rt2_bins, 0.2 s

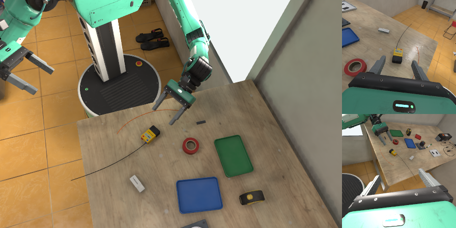R 395 -384 258, 67 46 -58, 73 -55 41, 110. L 620 -90 82, 16 -83 -54, -98 -19 0, 75. Camera 942 -352 854, -35 33 -88, 58 81 7

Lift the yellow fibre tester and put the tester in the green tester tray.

0 128 128 128 128 128 128 0 131 113 107 128 128 128 81
